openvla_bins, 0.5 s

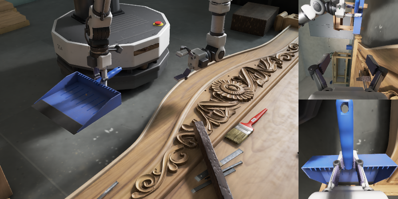R -184 -56 1122, -5 85 53, 77 37 -52, 20. L 105 -122 1129, -78 35 -51, -3 80 60, 96. Camera 777, -1 -81 -58

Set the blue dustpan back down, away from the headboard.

101 161 177 130 173 157 0 128 128 128 128 128 128 255
